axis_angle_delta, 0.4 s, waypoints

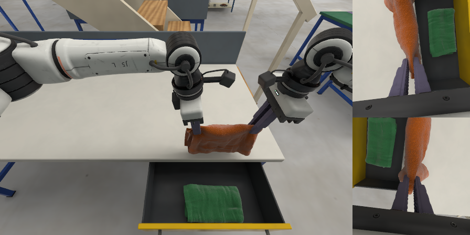R 425 -250 982, 6 10 -99, 100 -1 6, 11. L 425 -66 980, 6 -21 -98, -100 0 -6, 11. Base. Head 0 49. Camera 148 0 1356, 65 0 -76, 0 -100 0

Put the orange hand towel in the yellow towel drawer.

right position: -7.1 -0.7 -3.7; rotation: 0.18 -0.98 0.03 5.7; gripper: 0.6
left position: -7.1 -0.7 -3.7; rotation: 0.06 -1.00 0.03 5.8; gripper: 0.7
base: 0.0 0.0 0.0
